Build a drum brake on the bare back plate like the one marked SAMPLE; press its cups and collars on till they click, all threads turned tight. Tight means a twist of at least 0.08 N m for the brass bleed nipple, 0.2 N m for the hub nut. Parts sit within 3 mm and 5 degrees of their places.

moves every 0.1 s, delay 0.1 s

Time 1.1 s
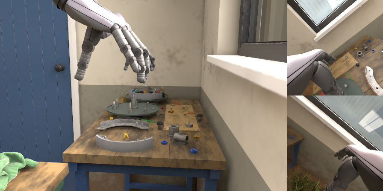C511 R486514370500600500599500489096t515488623i526605624m505606625r484606622l460602603e381476371 L496525542500600500401500511096t515512623i526395624m505394625r484394622l460398603e406444580

hold
Lm500502500
Lm500519499r501511501l500502501
Lm500544485r504542494l505524507
Lm500554462r505562467l511553495
Li500501500m500539457r503548448l512559467
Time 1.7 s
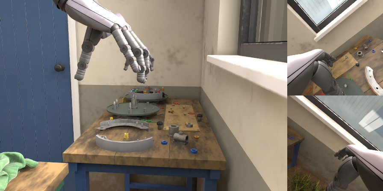C511 R486514370500600500599500489096t515488623i526605624m505606625r484606622l460602603e381476371 L496525542500600500401500511085t515512623i526395624m505430616r487426619l464415609e406444580

Lm500516471r501520459l507535454
Lr500503479l501508468
Li500499500m500501494r500500492l499498486
Li500501501m500500495l500499494
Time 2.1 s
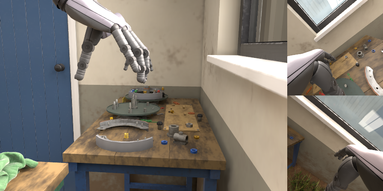C511 R486514370500600500599500489096t515488623i526605624m505606625r484606622l460602603e381476371 L496525542500600500401500511071t515512623i526396624m505457578r489460569l473462564e406444580

R506496503502500495500 L503501496500508500500t500497501i499508501
R516491509504500488500 L508502489500520500500t500493501i499512501
R522487512506500485500 L514504482500527500500t500490501i499512500
R522486512506501484500 L519505477500527500500t500490501i499510500
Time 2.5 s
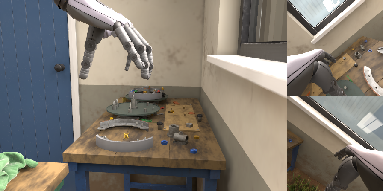C511 R490511372510599503599490489096t515488623i526605624m505606625r484606622l460602603e381477374 L498526539500600500404500529061t515507624i525406626m505457574r489460566l473462560e408447580

R519486508505501485500 L521506471500526500500t500490500i499510500
R519484509505501484500 L525508464500528500500t500490500i499510500
R520481510506501482500 L531510457500531500500t500490500i499510500
R519477508506501481500 L537511448500533500500t500490500i500505500
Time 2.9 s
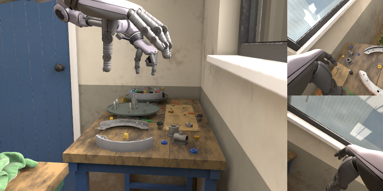C511 R498506376529595510595473487096t515488623i526605624m505606625r484606622l460602603e381479379 L505529529500600501418500558043t515495625i524417626m505457574r489460566l473462560e412464570

R517476507506501481500 L538511447500533500500t500490500i500505500
R516475507506502481500 L539513446500533500500t500491500i500504500
R515474506506502481500 L539513447500533500500t500492499i499513498m500500499r500500499l500500499
R512473505506502481500 L538513449500533501500t500503500i500501500m500500501
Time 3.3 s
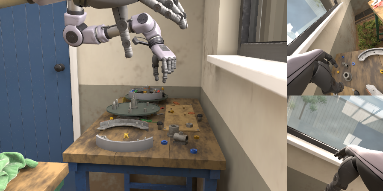C511 R508494380556581516582447481096t515488623i526605624m505606625r484606622l460602603e381481387 L523535504500600500459500591026t515482625i523426626m505457574r489460566l473462560e439493528

R509474503505502482500 L535513452501532501500t500502500m500500501
R505483502503502488500 L531513457501532500500t499500500
L527513463500532499500t500497500r500500501l500500501
L520513472500532500500t500498500
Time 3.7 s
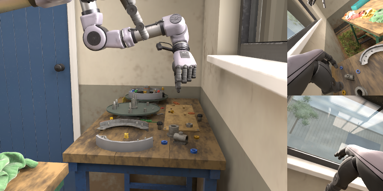C511 R512485381572567518569432475096t515488623i526605624m505606625r484606622l460602603e382481392 L537540485500600500504500600026t515482624i523426626m505457575r489460566l473462559e464492506

L514512481500529500500
L507507490500518500500
hold
hold
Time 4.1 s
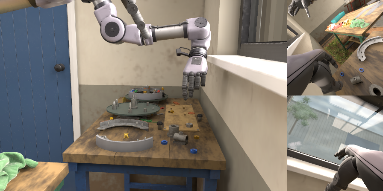C511 R512485381572567518569432475096t515488623i526605624m505606625r484606622l460602603e381481391 L542544478500600500537500593025t515481624i523426626m505457575r489460566l473462560e476487499

hold
hold
hold
L500501501
hold
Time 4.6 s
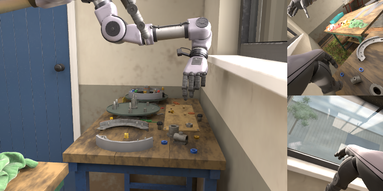C511 R512485381572567518569432475096t515488623i526605624m505606625r484606622l460602603e381481391 L542544478500600500537500593025t515481624i523426626m505457575r489460566l473462560e476487499

hold
hold
B497499500
B488497500
B480495500
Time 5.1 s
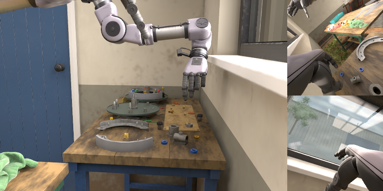C511 R512485381572567518569432475096t515488623i526605624m505606625r484606622l460602603e381481391 L542544478500600500537500593025t515481624i523426626m505457575r489460566l473462560e475487499

B481496500
hold
hold
hold
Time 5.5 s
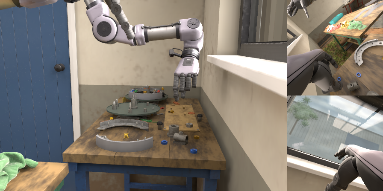C511 R505485380572567518569432475096t515488623i526605624m505606625r484606622l460602603e375481390 L535544478500600500536500593025t515481624i523426626m505457575r489460566l473462560e469487498

R500500500 L500500500
hold
hold
hold
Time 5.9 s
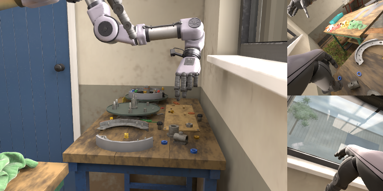C511 R505485380572567518569432475096t515488623i526605624m505606625r484606622l460602603e375481391 L536544478500600500536500593025t515481624i523426626m505457575r489460566l473462560e469487499

hold
R500501500 L500501500
R500506500e500506500 L500506500e500506500
R500514500e500514500 L500514500e500514500
R500522500e500520500 L500521500e500520500
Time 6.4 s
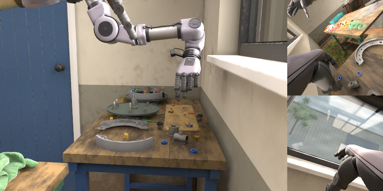C511 R505487380572567518569432475096t515488623i526605624m505606625r484606622l460602603e375484391 L536546478500600500536500593025t515481624i523426626m505457575r489460566l473462560e469490499

R500527500e500521501 L500526500e501521500
R500527500e500522501 L500527500e501522500
R500522500e500522501 L500523500e500522500
R500520500e500522500 L500521500e500522500
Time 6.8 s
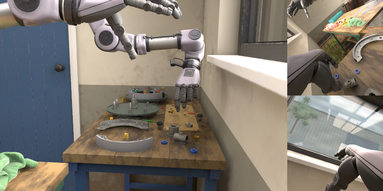C511 R505497380572567518569432475096t515488623i526605624m505606625r484606622l460602603e375493391 L535556478500600500536500593025t515481624i523426626m505457575r489460566l473462560e469498499

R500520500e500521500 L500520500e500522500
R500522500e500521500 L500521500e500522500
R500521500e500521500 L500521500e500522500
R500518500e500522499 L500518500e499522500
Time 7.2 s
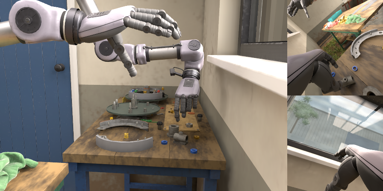C511 R505506380572567518569432475096t515488623i526605624m505606625r484606622l460602603e375502391 L535565478500600500536500593025t515481624i523426626m505457575r489460566l473462560e469507499

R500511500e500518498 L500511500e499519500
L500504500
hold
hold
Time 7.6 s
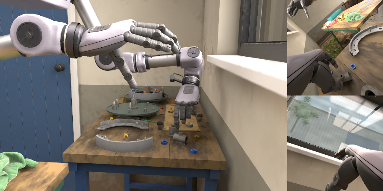C511 R505510380572567518569432475096t515488623i526605624m505606625r484606622l460602603e375506390 L536569478500600500536500593025t515481624i523426626m505457575r489460566l473462560e469512499

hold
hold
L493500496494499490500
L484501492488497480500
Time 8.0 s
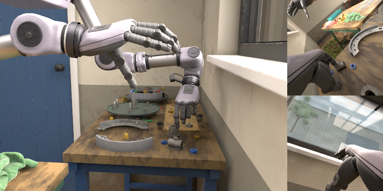C511 R505510380572567518569432475096t515488623i526605624m505606625r484606622l460602603e375506390 L536569477501600499536500593025t515481624i523426626m505457575r489460566l473462560e466513499

L474503489486497476500
L472503486485497475500
L477503486485497475500
L481505490486497477500
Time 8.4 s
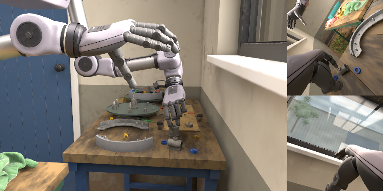C511 R505510380572567518569432475096t515488623i526605624m505606625r484606622l460602603e375506390 L529569473530594483534506594025t515481624i523426626m505457575r489460566l473462560e446519502

L489503495491498485500
hold
hold
hold
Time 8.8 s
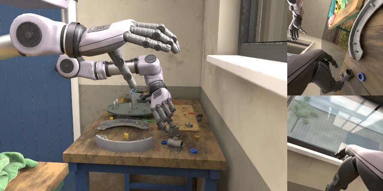C511 R505510380572567518569432475096t515488623i526605624m505606625r484606622l460602603e375506390 L524570469550582473533511594025t515481624i523426626m505457575r489460566l473462560e432520505

L506498521504502507500
L512495541507504514500
L518492554510503519500
L518494554511502520500
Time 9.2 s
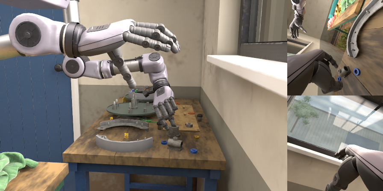C511 R505510380572567518569432475096t515488623i526605624m505606625r484606622l460602603e375506390 L527569480539589477535509593025t515481624i523426626m505457575r489460566l473462560e442519515

L517495554512500520500
L517497555512498520500
L516502551511496519500
L515506546510496517500
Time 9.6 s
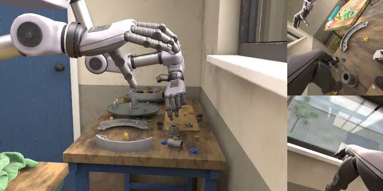C511 R505510380572567518569432475096t515488623i526605624m505606625r484606622l460602603e375506390 L533568504512599492532504595025t515481624i523426626m505457575r489460566l473462560e461514526

L509505527507497510500
L503502510
hold
hold
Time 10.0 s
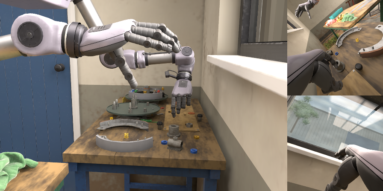C511 R505510380572567518569432475096t515488623i526605624m505606625r484606622l460602603e375506390 L536569514499600500528500596025t515481624i523426626m505457575r489460566l473462560e468511527

L500500500
hold
B500497500
B500487500
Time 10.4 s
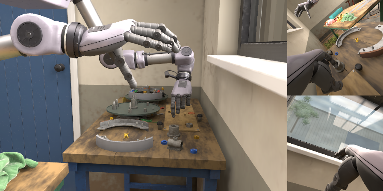C511 R505510380572567518569432475096t515488623i526605624m505606625r484606622l460602603e375506390 L535569514500600500528500596025t515481624i523426626m505457575r489460566l473462560e467511527

B500472500
B500457501
B500447501
B500439501
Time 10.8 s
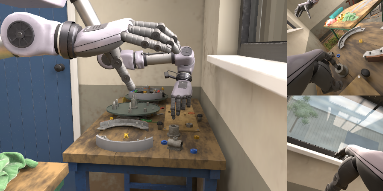C511 R504510371572567518569432475096t515488623i526605624m505606625r484606622l460602603e374506381 L534569504500600500528500596025t515481624i523426626m505457575r489460566l473462560e466511518

B500436501
B500438501
B500443501
B500453500
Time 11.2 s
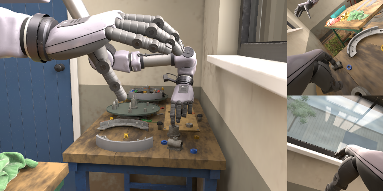C511 R502510345572567519569432476096t515488623i526605624m505606625r484606622l460602603e372506355 L531569478500600500528500596025t515481624i523426626m505457575r489460566l473462560e463511492

B500465500
B500478500
hold
hold
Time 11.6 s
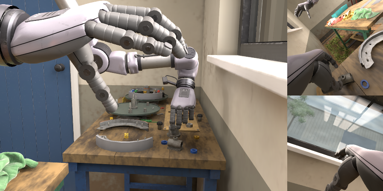C511 R500510329572567519569432476096t515488623i526605624m505606625r484606622l460602603e370506339 L530569462500600500528500596025t515481624i523426626m505457575r489460566l473462560e462511476

hold
hold
hold
hold
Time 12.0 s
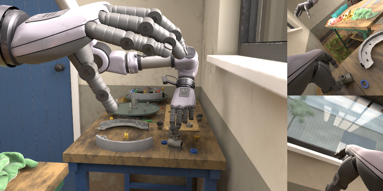C511 R500510330572567519569432476096t515488623i526605624m505606625r484606622l460602603e370506339 L530569463500600500528500596025t515481624i523426626m505457575r489460566l473462560e462511477

hold
hold
L499522502500501500500
L498541504500502500500
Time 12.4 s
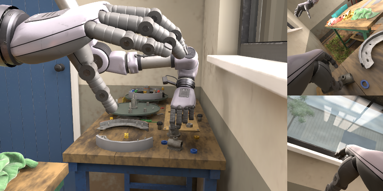C511 R500510330572567519569432476096t515488623i526605624m505606625r484606622l460602603e370506339 L530569463500600500528500596025t515481624i523426626m505457575r489460566l473462560e462511477

L498540502
L500526500
L501513500
hold
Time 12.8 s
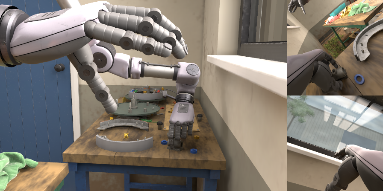C511 R500510330572567519569432476096t515488623i526605624m505606625r484606622l460602603e370506339 L529584464499600500530500596025t515481624i523426626m505457575r489460566l473462560e466510473

hold
hold
L499500500m500500499
Lt500498500i500502500
Lt500495500i499505500
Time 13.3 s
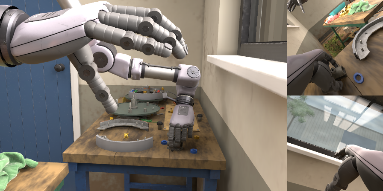C511 R500510330572567519569432476096t515488623i526605624m505606625r484606622l460602603e370506339 L529584464500600500530500596024t515481624i523426626m505457574r489460566l473462560e466510473

Li499505500
Lt500495500i499506500
Lt500496500i499506500
Lt500496500i499506500
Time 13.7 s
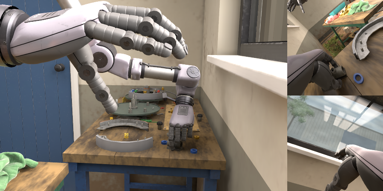C511 R500510330572567519569432476096t515488623i526605624m505606625r484606622l460602603e370506339 L529584464500600500530500596015t515475624i522433626m505457574r489460566l473462560e466510473

Lt500496500i499506500
Lt500499499i500503499
Lt501492498i499508497m500500499r500500498l500500499
Lm500500498r500500497l500500498
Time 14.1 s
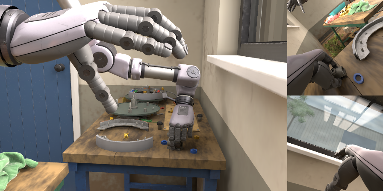C511 R500510330572567519569432476096t515488623i526605624m505606625r484606622l460602603e370506339 L529584464500600500530500596012t515474624i522437626m505457574r489460566l473462560e466510473

L500498501t501491498m500500497l500500497
L499486504500498500500r500499498
L498474510501494501500i499507498m500500498r500499498l500500498
L497471527504485502500t501491498i499508498m500500498
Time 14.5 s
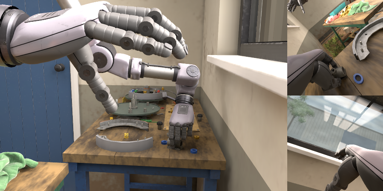C511 R500510330572567519569432476096t515488623i526605624m505606625r484606622l460602603e370506339 L529582464500600500529500596010t514472624i522438625m505457571r489460563l473462557e465510474

L495474543506475504500t502490498i499510497r500500498l500499499
L493480552506470504500
L493486553506469504500t502488497i499512496m500500498r500500498l500499498
L493489554505469503500t503486496i499514495
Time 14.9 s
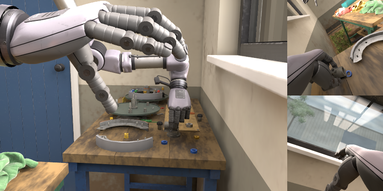C511 R500510330572567519569432476096t515488623i526605624m505606625r484606622l460602603e370506339 L526571483493600507493492599009t514471624i522438625m505457569r489459561l473461555e452508494

L493491555505469503500
L492493555505469502500t503484496i499516495m500499498r500499499l500500499
L492494557504468501500t503483495i499517494r500499498
L491495557504468500500t503482495i498518493l500500499
